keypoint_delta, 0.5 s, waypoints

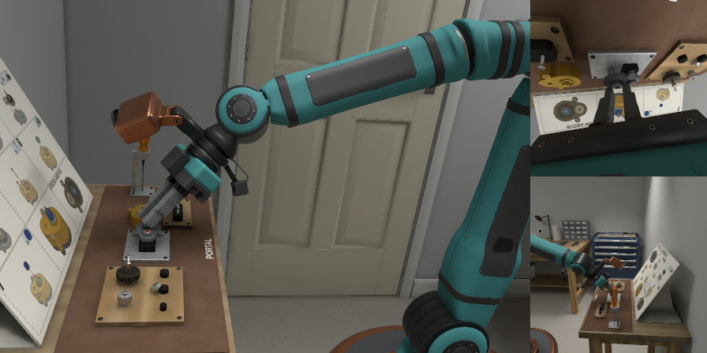R -146 381 747, -60 73 -34, 49 0 -87, 14. Camera 433, 4 36 93, 99 -11 0

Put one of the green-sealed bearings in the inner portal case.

R499501500494501513509501487
